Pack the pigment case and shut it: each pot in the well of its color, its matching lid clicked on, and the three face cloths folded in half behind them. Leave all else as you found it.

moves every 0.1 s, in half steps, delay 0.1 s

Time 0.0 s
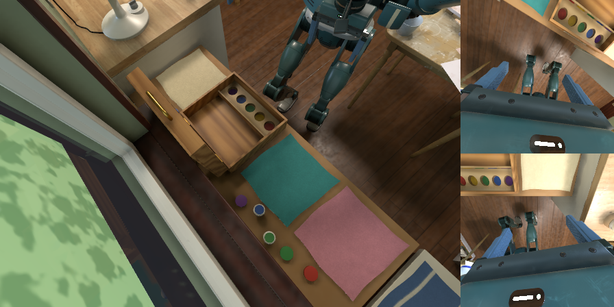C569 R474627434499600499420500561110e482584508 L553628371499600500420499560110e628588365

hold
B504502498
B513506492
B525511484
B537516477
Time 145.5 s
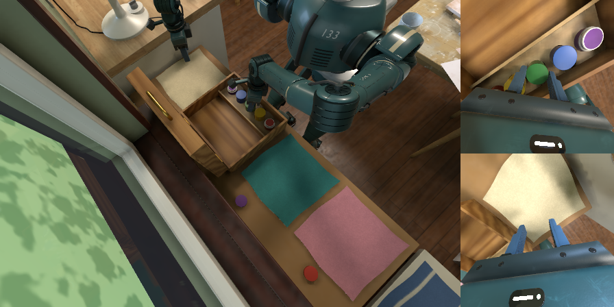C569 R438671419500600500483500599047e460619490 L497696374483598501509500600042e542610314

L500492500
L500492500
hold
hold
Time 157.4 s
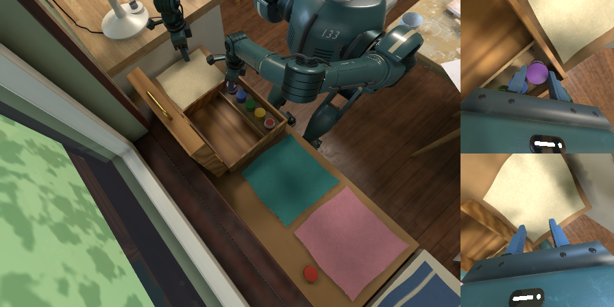C569 R437671419500600500483500599047e460619490 L480693396483599503518500598042e528613334

L499508498
L500508500
L500508500
L500506500
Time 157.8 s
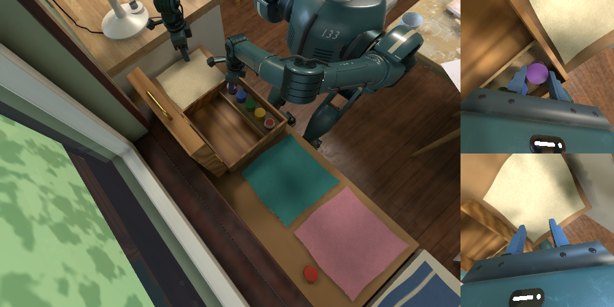C569 R437671419500600500483500599047e460619490 L480695396483598503518500598042e528614335

L500504500
hold
hold
hold
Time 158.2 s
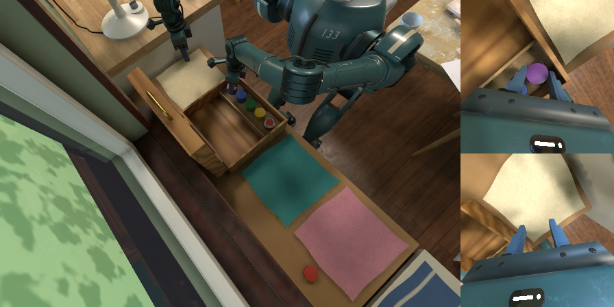C569 R437671419500600500483500599047e460619490 L480696396483598503518500598042e527614335

L500502500
L500504500
L500506500
L500508500
L500510500
L502512499
hold
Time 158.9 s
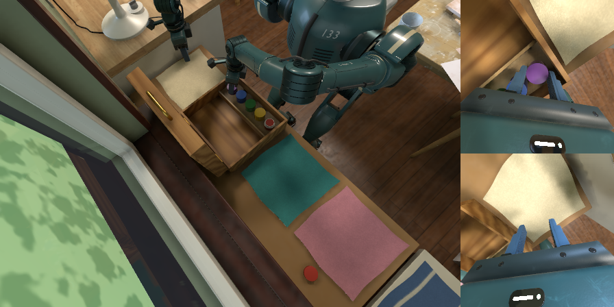C569 R438671419500600500483500599047e460619490 L480696396483598503518500598042e527614335

hold
L500506500
L500502500
L500498500
L502496499
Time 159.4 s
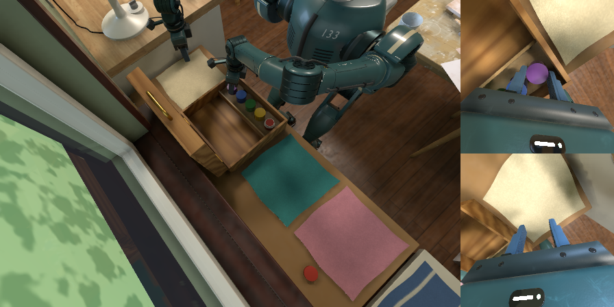C569 R438671419500600500483500599047e460619490 L480696396483598503518500598042e527615335

L500492500
L500492500
hold
hold
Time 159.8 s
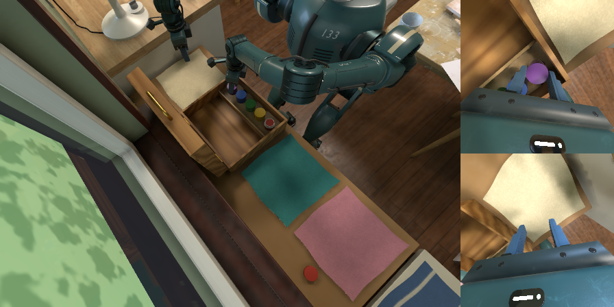C569 R437671419500600500483500599047e460619490 L480695396483598503518500598042e528614335

hold
L500502500
L500504500
L500506500
L500506500
hold
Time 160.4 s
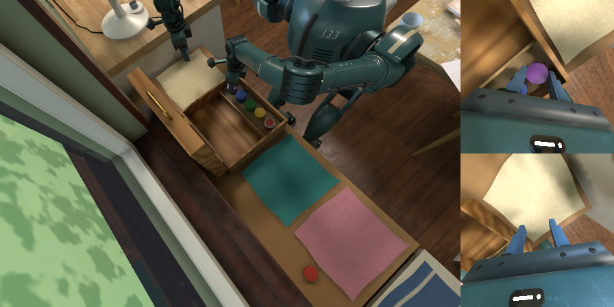C569 R437671419500600500483500599047e460619490 L480696396483598503518500598042e527614335

hold
hold
L500500500500500500510
L499500498500500500505
hold
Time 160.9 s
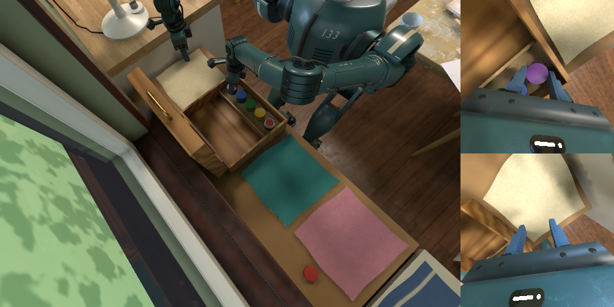C569 R437671419500600500483500599047e460619490 L480696396483598503518500598043e527615335

hold
hold
hold
L500484500
L500468500
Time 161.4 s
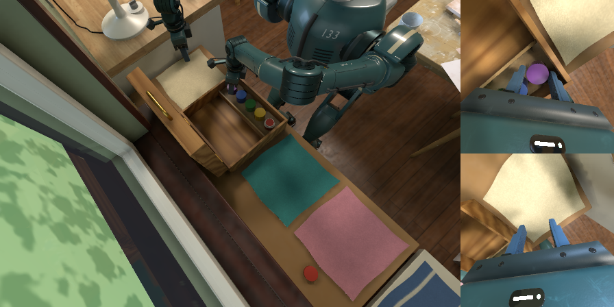C569 R437671419500600500483500599047e460619490 L480696395483598503518500598047e527615334

L500454500
L500452500
L500470500
L500490500
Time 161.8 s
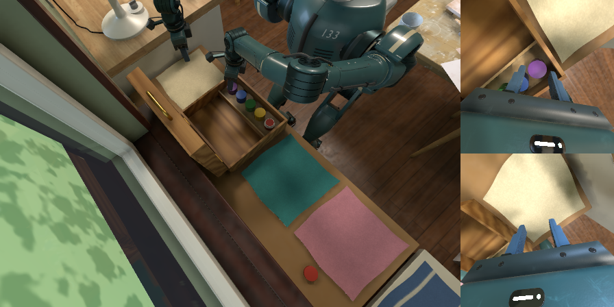C569 R437671419500600500483500599047e460619490 L480687395483598503518500598047e529611334

hold
hold
L500480487500498500511
L501458472500494500500
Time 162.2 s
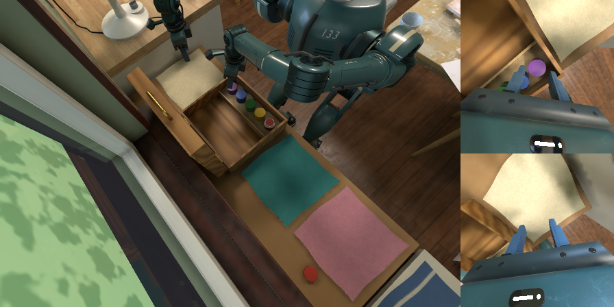C569 R437671419500600500483500599047e460619490 L480686395483599503518500598047e529610333

L511454449500488500500e533468465
L521466431500484500500e544468452
L531482419500480500500
L538496411500478500500
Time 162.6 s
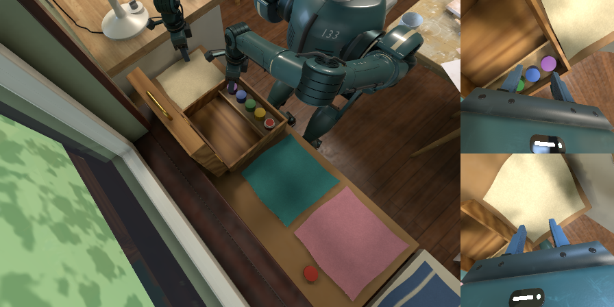C569 R437671419500600500483500599047e460619490 L482677385483598502510500599058e536605326

L541502409500476500500
L542502410500476500500
L541504411499476498500e563492447
L540504410499476498500e564494452
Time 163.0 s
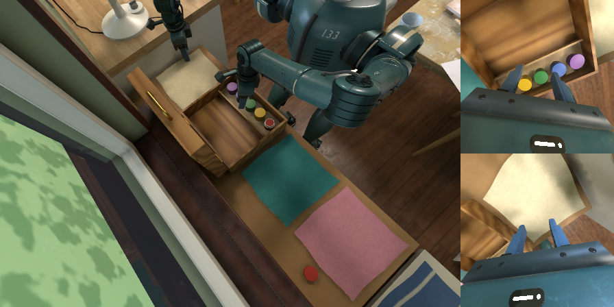C569 R437671419500600500483500599047e460619490 L490677365482598499493500600058e549603312

L541504409499474498500e568500454
L541504409499474498500e572502456
L541504411500476500500e573506460
L541504411500476500500e572510463
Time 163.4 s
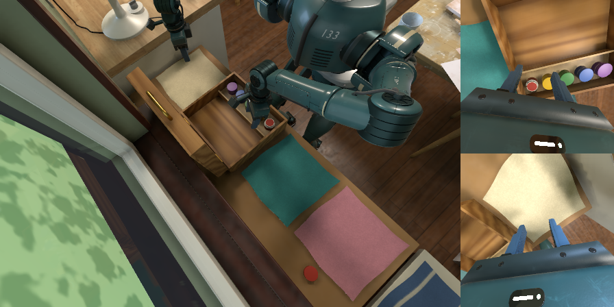C569 R438671419500600500483500599047e460620490 L499678345483598495474500597058e564602301

L541504409499476498500e573512467
L542504410499476498500e572514473
L541502411500476500500e572516476
L540502410500476500500e568518481
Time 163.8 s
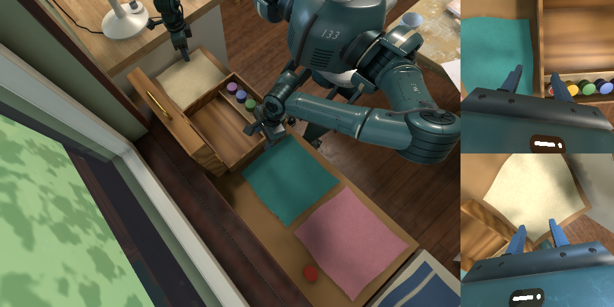C569 R437671419500600500483500599047e460620490 L508679325484598493457500590058e580605293

L540504410499476498500e566518485
L540504410499476498500e562520488
L541504409499476498500e563522490
L542504410500476500500e556522495
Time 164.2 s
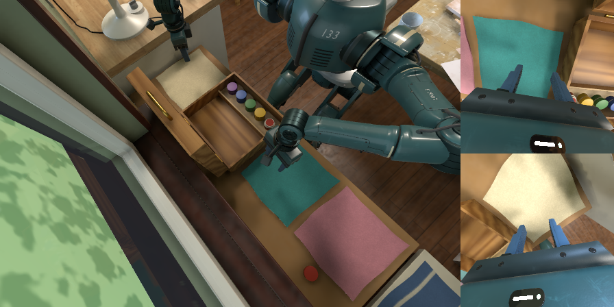C569 R437671419500600500483500599047e460619490 L516679305486598490441500581058e595609290

L541504411500476500500e552524496
L540502410499476498500e545536493
L541504409499476498500
L541504409500476500500
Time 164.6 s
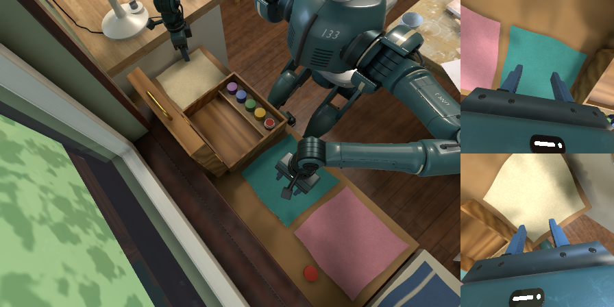C569 R437671419500600500483500599047e460619490 L525680285488599488428500569058e607616288

L540504410498476501500
L541506411499474498500
L540508410499474498500
L537510409499474498500
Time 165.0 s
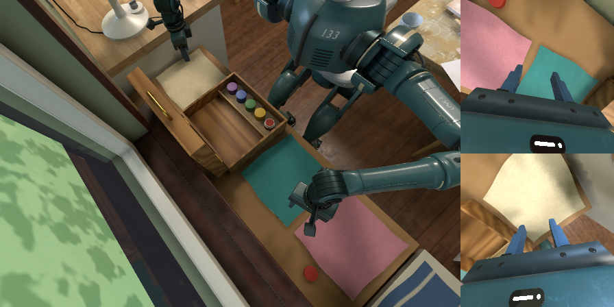C569 R438671419500600500483500599047e460619490 L534681266490599486416500554058e613621288

L531518409497478500500
L525526411498482501500
L516538412500490500500
L508548418
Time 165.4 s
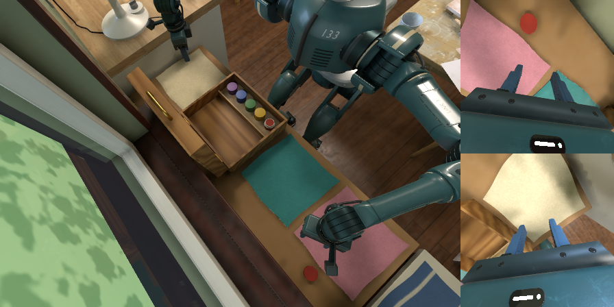C569 R437671419500600500483500599047e460619490 L541685246493599484408500540058e613624287

L501552432
L495548444
L493540455
L493530468
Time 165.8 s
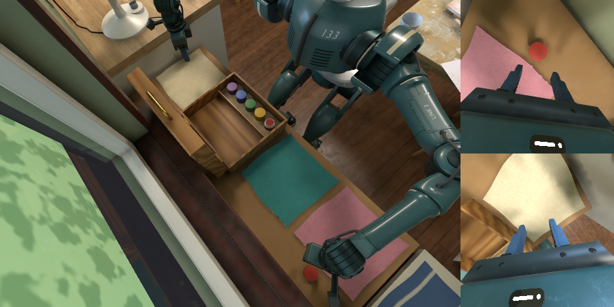C569 R438671419500600500483500599047e460619490 L542695230494599485408500538058e603628285

L497516482
hold
hold
hold
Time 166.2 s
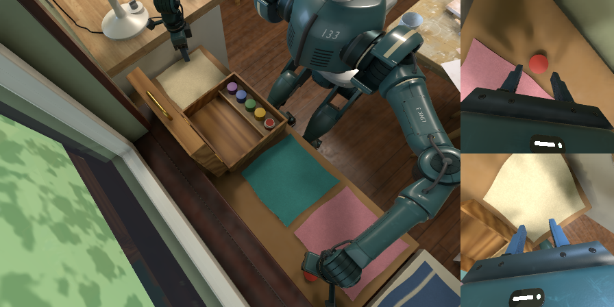C569 R437671419500600500483500599047e460619490 L541699225493598484408500538058e599630284

L498510497
L496520491
L494524489
L494522489
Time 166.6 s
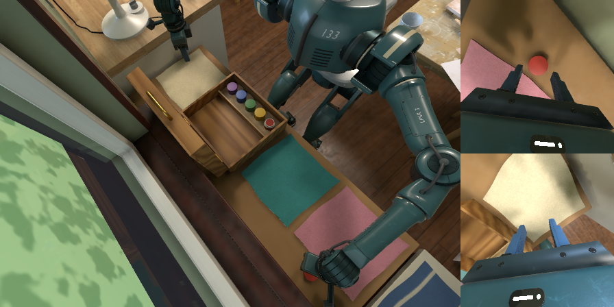C569 R438671419500600500483500599047e460619490 L540701225493598484408500539058e598631284

L496520491
L497518492
hold
hold
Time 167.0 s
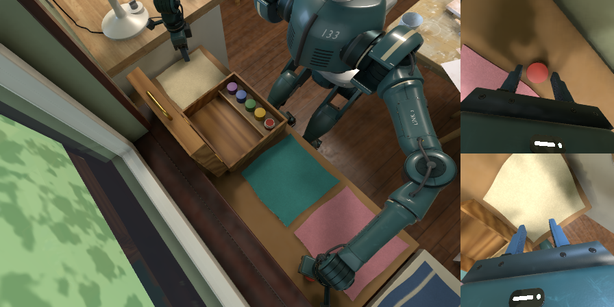C569 R437671419500600500483500599047e460619490 L539706223493598484408500539058e594634284

hold
L500500500
L500500500500500500475
hold
hold
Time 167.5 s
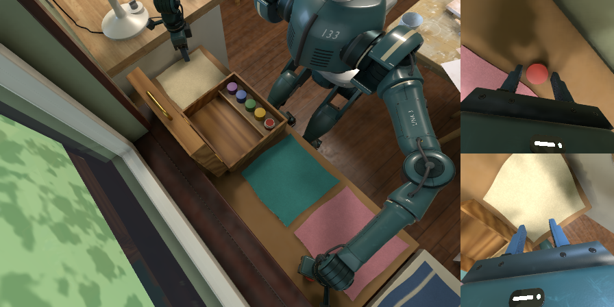C569 R437671419500600500483500599047e460619490 L539706223493598484408500539053e594634284

hold
hold
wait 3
L503480508
L508460517
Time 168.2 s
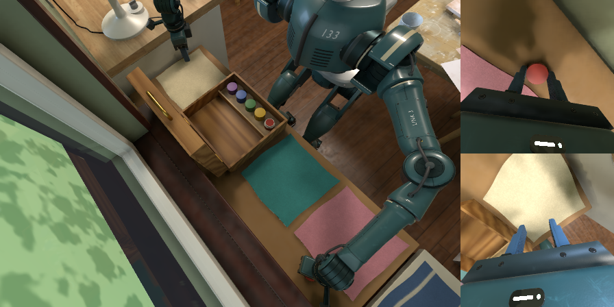C569 R437671419500600500483500599047e460619490 L539706223493598484408500539042e594634284

L508450524
L503454528
L499458538500498500500
L496464551500494500500
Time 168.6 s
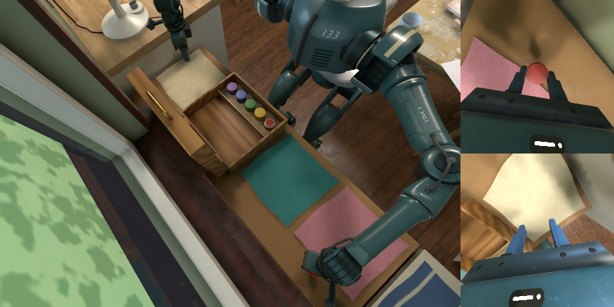C569 R438671419500600500483500599047e460619490 L541697227493598484408500539042e601629285

L490470566500492500500
L485476576502492499500
L482478582502492499500e520482507
L482478582500490500500e515482506
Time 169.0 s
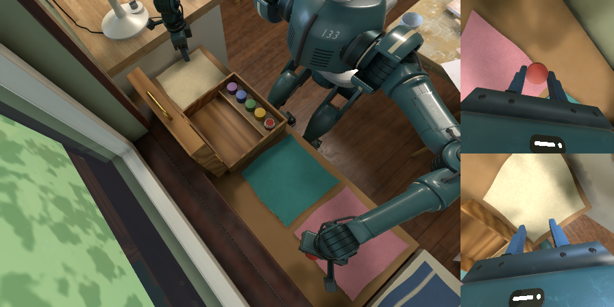C569 R437671419500600500483500599047e460619490 L539690241494598483406500534042e608626286

L482480582500490500500e512482506
L482480582503492500500
L480478583503492500500
L481478585500490500500
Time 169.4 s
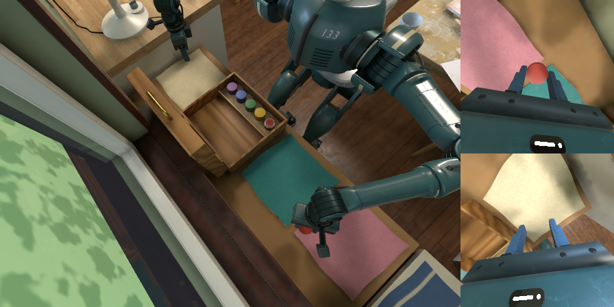C569 R437671419500600500483500599047e460619490 L535685259495598483404500527042e610622287

L483478583500490500500
L482480582501492502500
L482482582502492499500
L481482585502492499500e472472503
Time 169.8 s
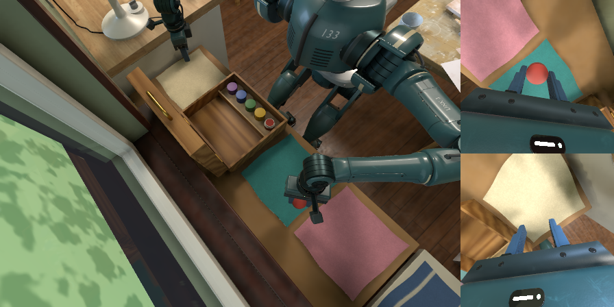C569 R438671419500600500483500599047e460619490 L531681277496598482402500520042e609619287

L481486585500490500500
L481488585500488500500
L481492585501488502500
L481494585501486502500
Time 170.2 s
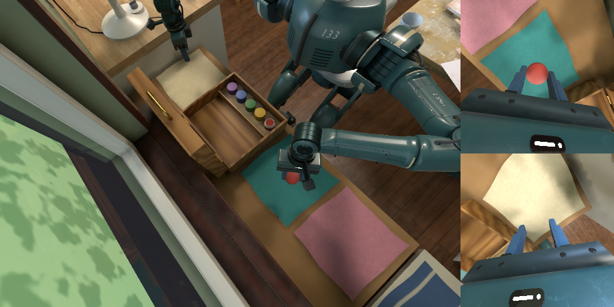C569 R438671419500600500483500599047e460619490 L527677296498598482401500513042e602614288

L481496585502486499500e444472510
L481498585502486499500e438470514
L480500586501486502500e438472517
L481500585501486502500e436474521
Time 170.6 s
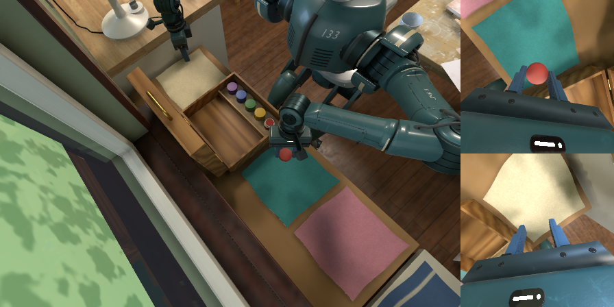C569 R437671419500600500483500599047e460619490 L524677315500598482400501502042e590608290

L481500585500486500500
L481500585500486500500
L481502585501486502500
L482506582501486502500
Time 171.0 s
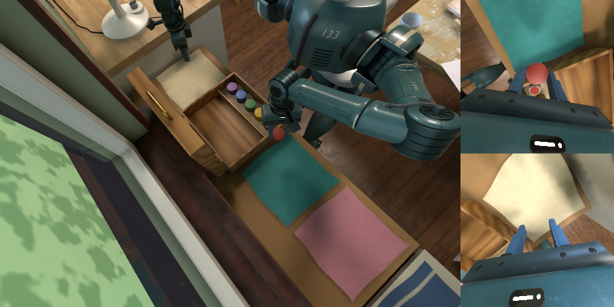C569 R437671419500600500483500599047e460619490 L520677333502598482400500492042e574603296

L483522570502490499500e435490537
L485538556502494499500
L491542537
L494536522
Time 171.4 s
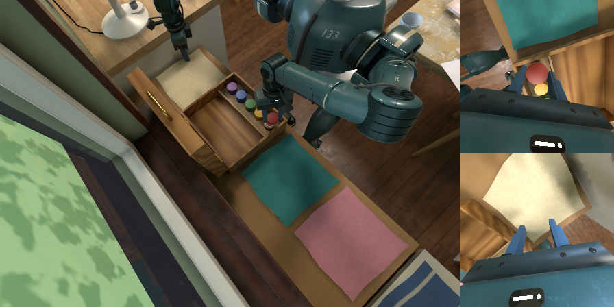C569 R437671419500600500483500599047e460619490 L516681349504598483401501484042e560601304

L497520510
L498506501
hold
L500500500
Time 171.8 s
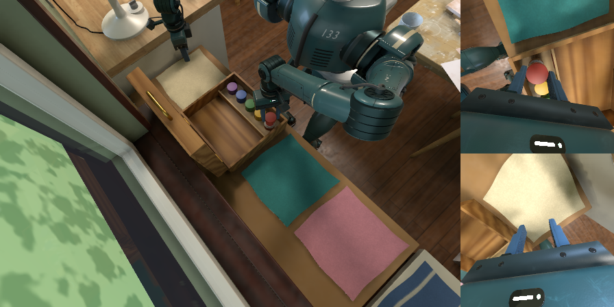C569 R438671419500600500483500599047e460619490 L515686352503598483401500483042e556603306

L500502500
L501510502
L500518503
L500520503
L498520501
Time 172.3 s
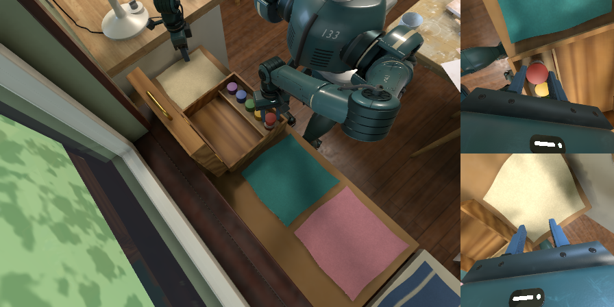C569 R438671419500600500483500599047e460619490 L515688352503598483401500484042e555604306

L500518500
L500516500
L500512500
L500510500
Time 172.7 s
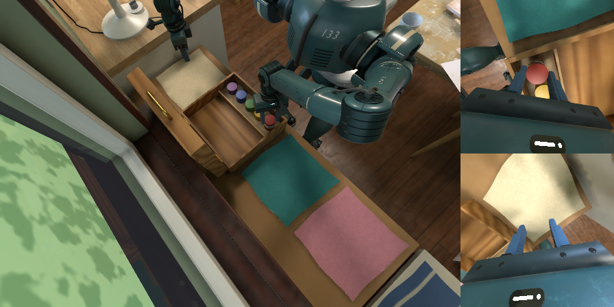C569 R437671419500600500483500599047e460619490 L515692352503598483401500484042e553606306

L500508500
L500508500
L500508500
L500508500
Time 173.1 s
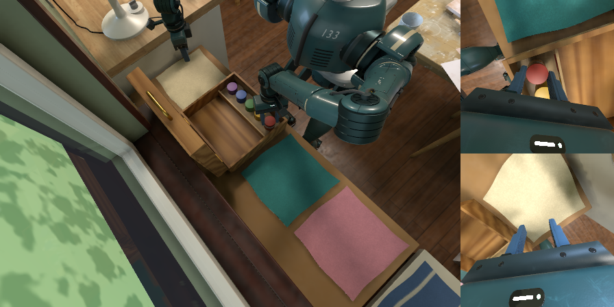C569 R437671419500600500483500599047e460619490 L515694352503598483401500483042e552607306

hold
hold
hold
L500502500
L500504500
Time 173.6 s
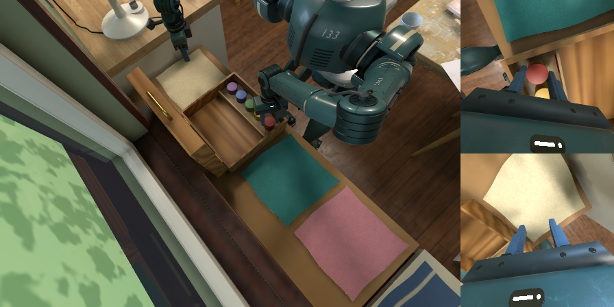C569 R437671419500600500483500599047e460619490 L515695352503598483401500484042e552608306

L500506500
L500508500
L500510500
L500512500
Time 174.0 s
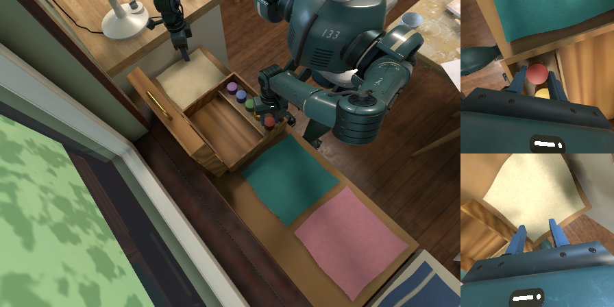C569 R438671419500600500483500599047e460619490 L515696352503598482401500483042e551608306

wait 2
L500506500
L500502500
L500498500
L500496500
L500492500
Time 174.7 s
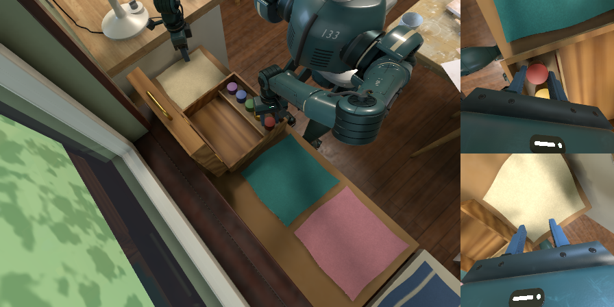C569 R437671419500600500483500599047e460619490 L515696352503598483401500484042e551608306

L500492500
hold
hold
hold
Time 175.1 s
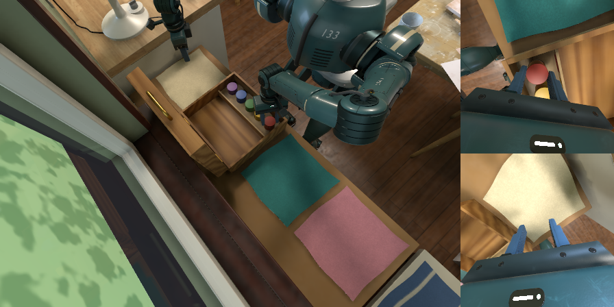C569 R437671419500600500483500599047e460619490 L515695352503598483401500484042e552608306

L500502500
L500506500
L500506500
L500506500
hold
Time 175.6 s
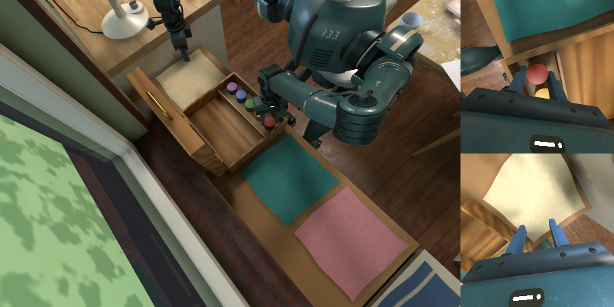C569 R437671419500600500483500599047e460619490 L515696352503598483401500484042e552608306

hold
L500500500500500500510
L500500500500500500505
hold
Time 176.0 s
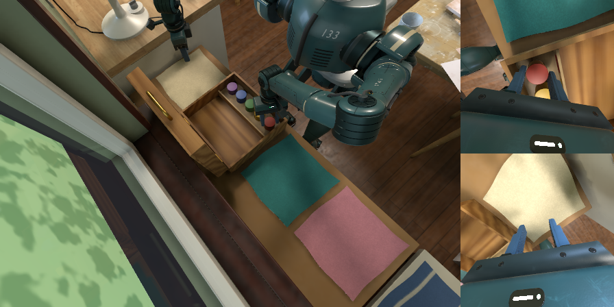C569 R437671419500600500483500599047e460619490 L515696352503598483401500483048e551608306

hold
hold
hold
L500488500
L500476500
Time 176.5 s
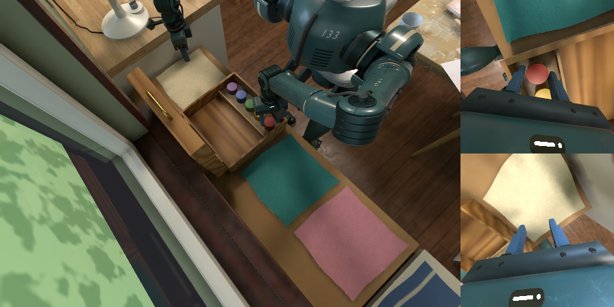C569 R437671419500600500483500599047e460619490 L515696352503598483401500483047e551608306

L500466500e514478502
L499460498e517474502
L499458498
L499460498
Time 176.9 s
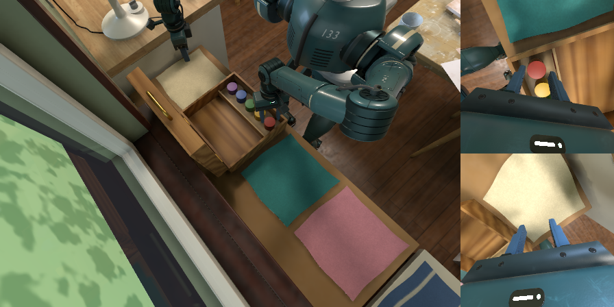C569 R437671419500600500483500599047e460619490 L515688352503598483401500484047e554604306

L500476500
hold
L500500500
hold
R502500496500502500503 L500498497500500500503
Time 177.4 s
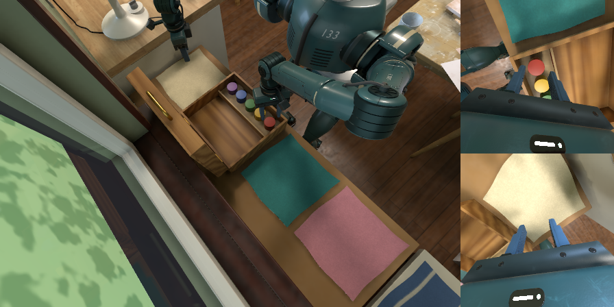C569 R437671419500600500483500599047e460619490 L515683352503598483401500484047e556602306

R515498481500508500500 L502488489503498500500
R529496463499514498500 L506476478504494502500
R543494447500520497500 L509470468507492502500
R551494439500524497500 L508470464508492501500
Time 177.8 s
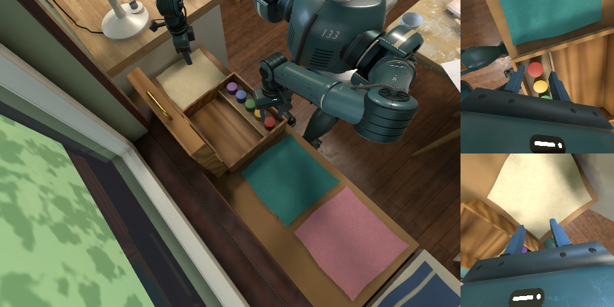C569 R442671413501600500491500600050e459617487 L516680349503599485402500481050e560601304

R555494433499524498500e489462443 L510470460508492501500
R555492433499524498500e491460439 L513470458507492502500
R555492433499526498500e493462435 L518480451507490502500
R554494432499526498500e495466434 L523494447507488502500
